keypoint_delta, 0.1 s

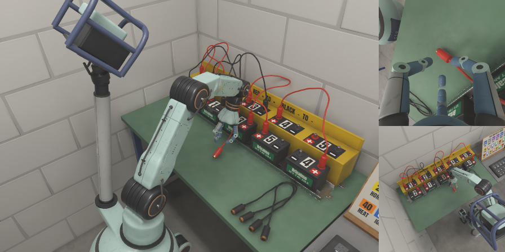R 99 855 1016, -30 93 -23, 73 38 57, 43, tips 0 -30 146, 26 15 146, -25 15 146. Base. Camera 949, -3 61 80, 100 5 0

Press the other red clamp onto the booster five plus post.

R500502501496496495501501501t500500500i499499500m500501500 B500500500
